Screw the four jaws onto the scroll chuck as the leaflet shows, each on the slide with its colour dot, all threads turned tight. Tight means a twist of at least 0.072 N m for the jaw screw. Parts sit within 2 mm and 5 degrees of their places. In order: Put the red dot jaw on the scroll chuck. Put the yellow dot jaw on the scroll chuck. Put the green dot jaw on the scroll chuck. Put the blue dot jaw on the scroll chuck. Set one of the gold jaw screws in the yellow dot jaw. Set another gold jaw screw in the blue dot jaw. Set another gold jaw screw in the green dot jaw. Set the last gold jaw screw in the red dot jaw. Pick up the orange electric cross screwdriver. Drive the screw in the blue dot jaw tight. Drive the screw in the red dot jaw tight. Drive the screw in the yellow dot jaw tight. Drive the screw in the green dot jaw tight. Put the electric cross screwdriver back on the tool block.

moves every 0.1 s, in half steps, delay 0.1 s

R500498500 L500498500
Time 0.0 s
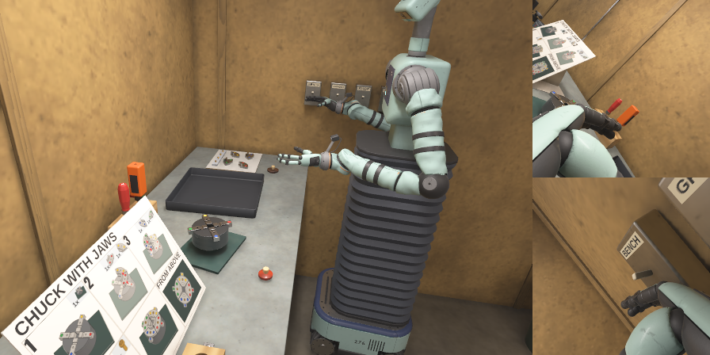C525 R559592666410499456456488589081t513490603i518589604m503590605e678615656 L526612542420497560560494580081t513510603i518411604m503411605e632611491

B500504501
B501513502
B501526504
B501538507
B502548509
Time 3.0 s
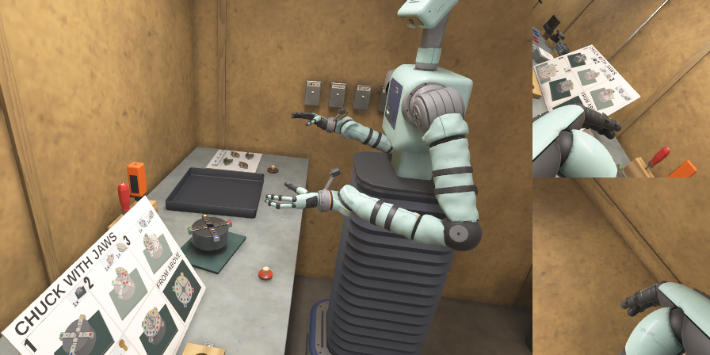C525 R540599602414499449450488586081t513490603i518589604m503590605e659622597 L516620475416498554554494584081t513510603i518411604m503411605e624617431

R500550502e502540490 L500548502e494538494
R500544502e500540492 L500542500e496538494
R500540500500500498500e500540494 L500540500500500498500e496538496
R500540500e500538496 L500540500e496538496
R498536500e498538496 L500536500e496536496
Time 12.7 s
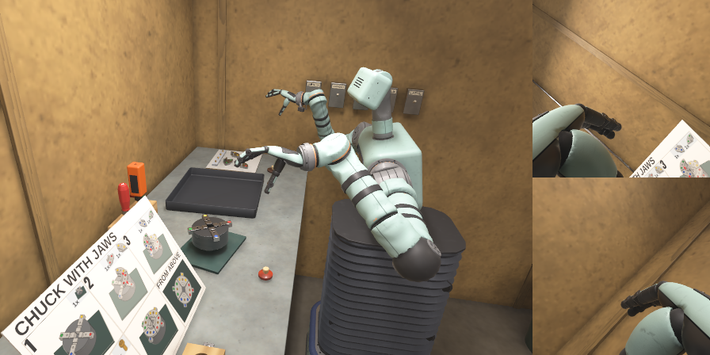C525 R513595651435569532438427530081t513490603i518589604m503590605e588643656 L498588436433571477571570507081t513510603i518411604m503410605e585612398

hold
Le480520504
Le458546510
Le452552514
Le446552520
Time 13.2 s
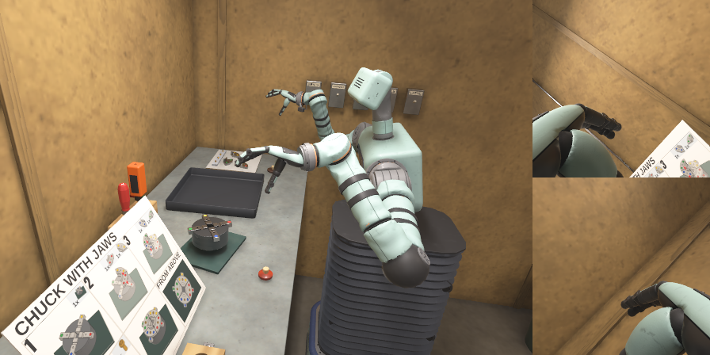C525 R513595651435569532438427530081t513490603i518589604m503590605e588643656 L498588436433571477571570508081t513510603i518411604m503410605e578620400

Le440556526
Le434556534
Le432554540
Le430550548
Le438540546
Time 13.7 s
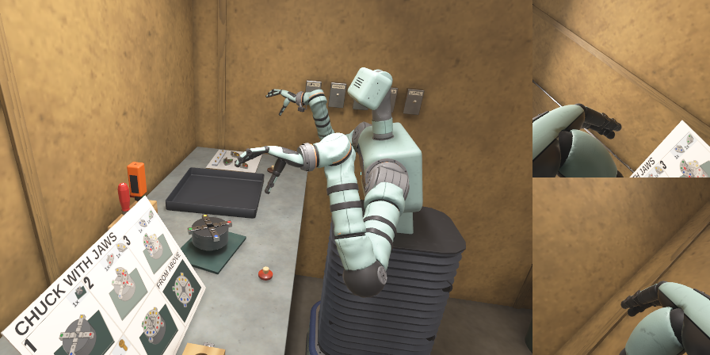C525 R513595651435569532438427530081t513490603i518589604m503590605e588643656 L498588436433571478571570507081t513510603i518411604m503410605e560635410

hold
hold
hold
hold
hold
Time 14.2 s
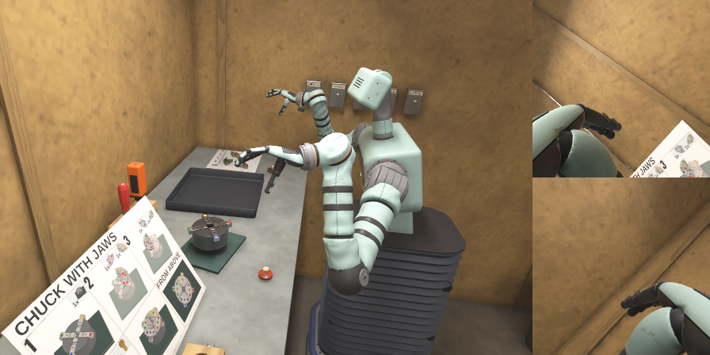C525 R513594651435569532438427530081t513490603i518589604m503590605e588643656 L499588436433571477571570507081t513510603i518411604m503410605e557637413

E490493
E465477
E432455
E401434
E382421
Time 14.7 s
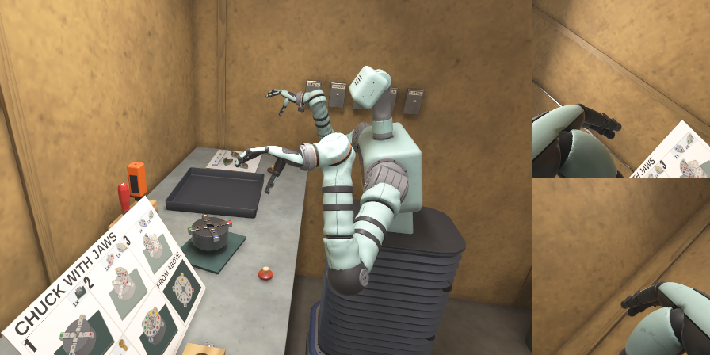C525 R513595651435569532438427530081t513490603i518589604m503590605e588643656 L498588436433571477571570507081t513510603i518411604m503410605e557637413

E379420
E394429
E423449
hold
hold
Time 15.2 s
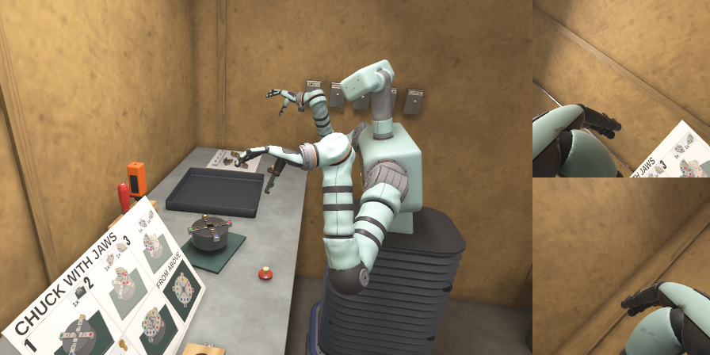C525 R513595651435569532438427530081t513490603i518589604m503590605e588643656 L498588436433571477571570507081t513510603i518411604m503410605e557637413

hold
hold
hold
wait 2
R486486497504496499500t500505501i500495501m500495500
R465478493510490496500t500510501i500490501m500489500
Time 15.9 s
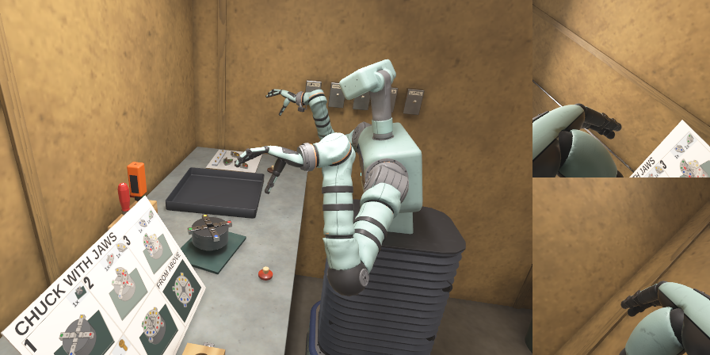C525 R512594651435569532437427528081t513490604i518588605m503589605e587641656 L499588436433571477571570507081t513510603i518411604m503410605e557637413

R441478489520478489500t500511501i500488501m500488500
R422486485530466484500t500513500i500488500m500488500
R428510485537460483500t500512500i500489500m500488500
R443538489541456481500t500511500i500489500m500488500e500500500
R459560493542452480500t500513500i500489500m500488500e511512500
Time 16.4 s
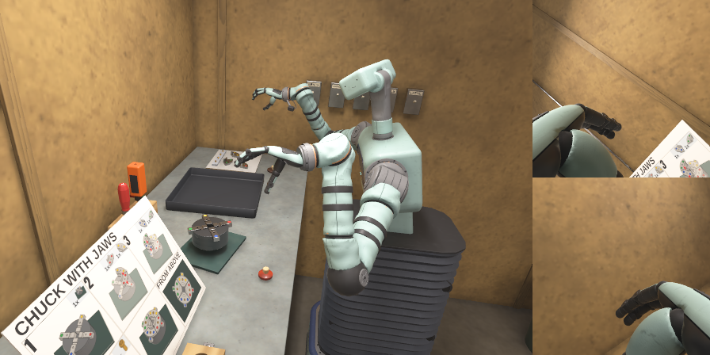C525 R493595647436569532424436486049t513508605i518569606m503570605e583634658 L498588436433571477571570507081t513510603i518411604m503410605e557637413

R469574495539452477500t500512500i500489500m500488500e516508501
R467588496524458464500t500510500i500489500m500489500e501490504
R465598496507466453500t500503500i500494500m500495500e480476503
R465596496488480446500t500503500i500496500m500496500e462468499
R466588497474492441500t500502499i500497499e448466490
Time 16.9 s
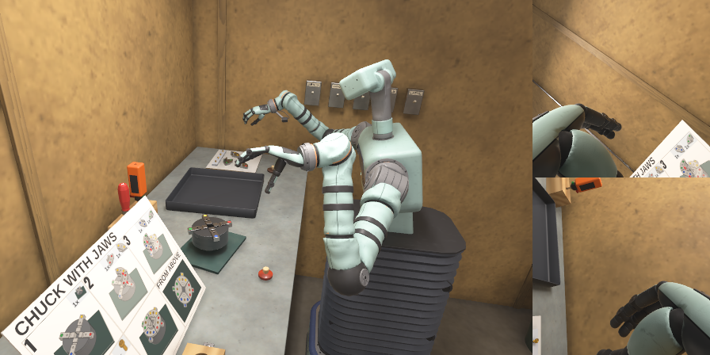C525 R483621646454586522419469450025t513520605i518557606m503557605e581631659 L498588436433571477571570507081t513510603i518411604m503410605e557637413

R470586499471498441500t501513496i500490497m500495498e438472481
R476588499473500445500t500502500i500498500m500499500e436486474
R484590499478500456500t501509498i500495499m500497499
R490588499484502470500t499496502i500505502m500502501
R494568500491502486500
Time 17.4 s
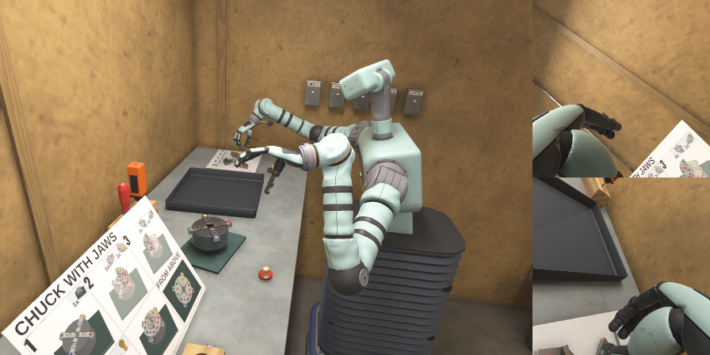C525 R478648645498600501412499453012t513528603i518551605m503554605e567629653 L498588436433571477571570507081t513510603i518411604m503410605e557637413

R500546500499500496500i500505501
R503522500
Rt500499500
hold
hold
hold
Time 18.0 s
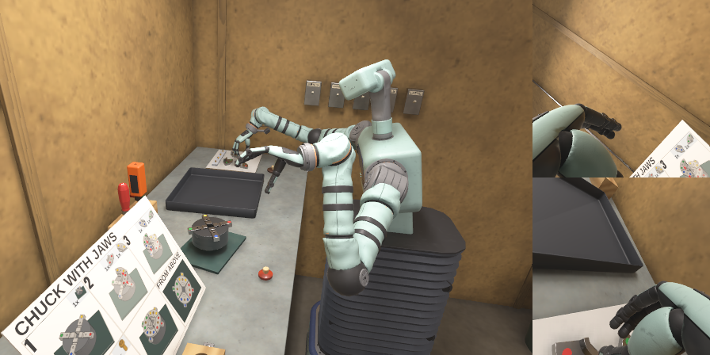C525 R478654645500600500412500453020t512523605i518556606m503556605e567631651 L498588436433571477571570507081t513510603i518411604m503410605e557637413

hold
R504496499
R504494499
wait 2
R503496500
hold
R503504500
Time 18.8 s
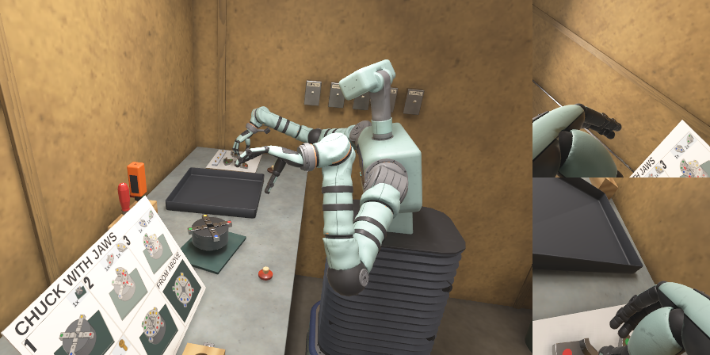C525 R478654645500600500412500453020t512523605i518556606m503556605e567631652 L498588436433571477571570507081t513510603i518411604m503410605e557637413

R501518501
R501530501
R503540503
R503540503
R503528500
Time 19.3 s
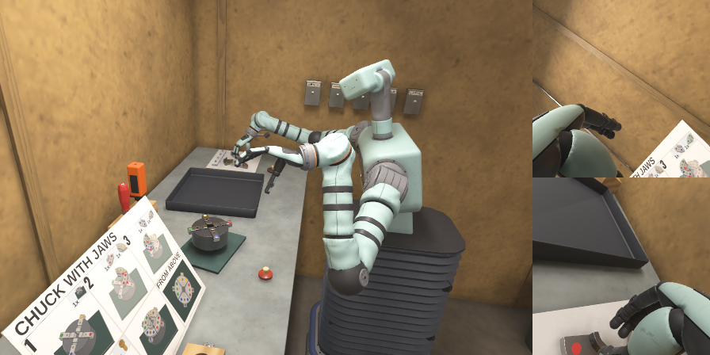C525 R478662645500600500412500453020t512523605i518556606m503556605e568635650 L498588436433571477571570507081t513510603i518411604m503410605e557637413

R503516500
hold
R501498499
hold
hold
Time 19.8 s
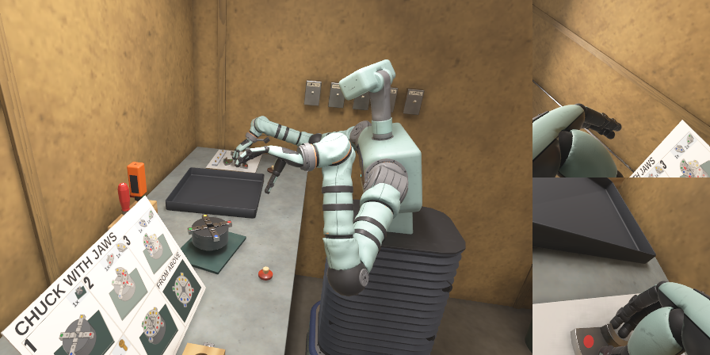C525 R478666645500600500412500453020t512523605i518556606m503556605e568637650 L498588436433571477571570507081t513510603i518411604m503410605e557637413

Rt500505500i500494500m500495500
hold
Rt500505500i500494500m500495500
Rt500505500i500493500m500495500
Rt500505500i500499500m500495500
Rt500505500i500500499m500494500
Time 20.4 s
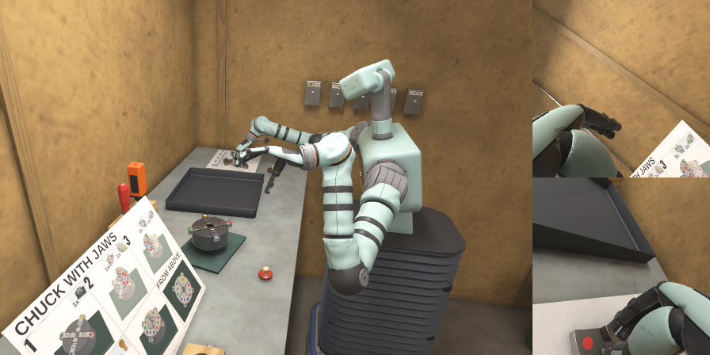C525 R478666645500600500412500453007t513529605i518549606m503549606e568637650 L498588436433571477571570507081t513510603i518411604m503410605e557637413

Rt500502499i500496498m500499499
Rt501506498i500492498m500498498
Rt501509496i499491498m500497497
Ri499493498
R503492500m500497499
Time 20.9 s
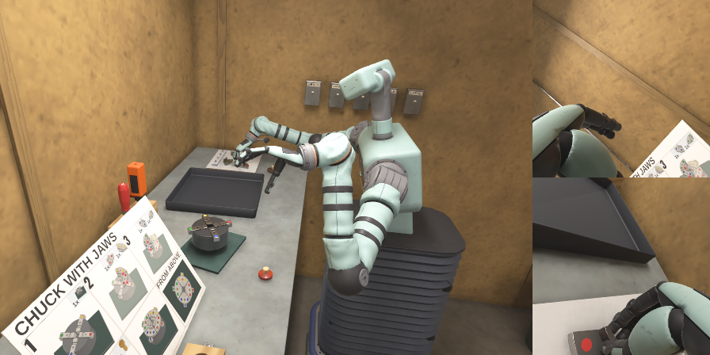C525 R478666645500600500412500453005t513530604i518547606m503548605e568637650 L498588436433571477571570507081t513510603i518411604m503410605e557637413

R503480500
R503466500t501510497i500494498
R503454500
R503438494t501511497i500493498
R500420486499502499500t501512496
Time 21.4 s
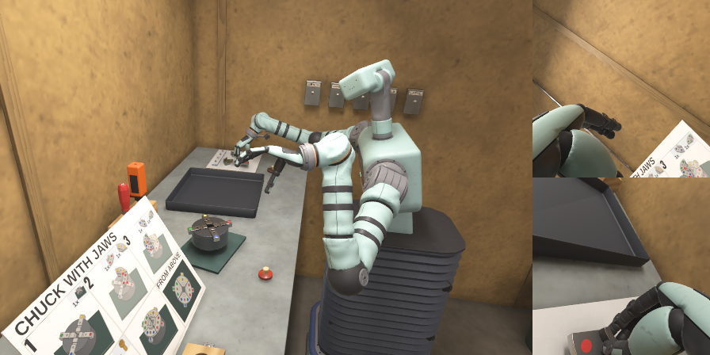C525 R478658645500600500412500453005t513530604i518546605m503548605e568632652 L498588436433571477571570507081t513510603i518411604m503410605e557637413

R497420463499504499500t501513495i499492497m500496498
R492436428500506500500
R491452401500506500500
R489460391500508500500e464496476
R488464390499510501500
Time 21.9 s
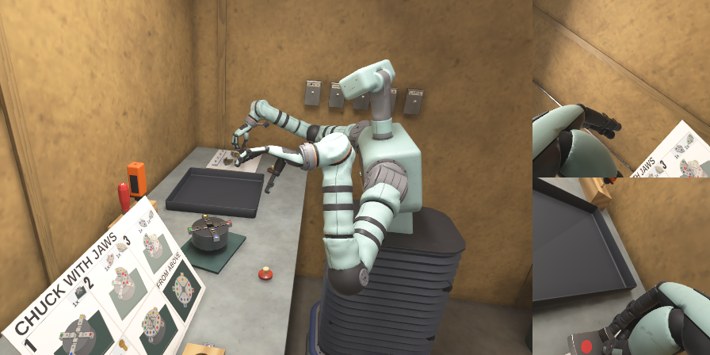C525 R476641627500600500409501458004t512530604i517546605m503547605e561626649 L498588436433571477571570507081t513510603i518411604m503410605e557637413

R489466388499510501500
R489466388500512500500
R489464388500512500500
R489464388499512501500
R489466388499512501500
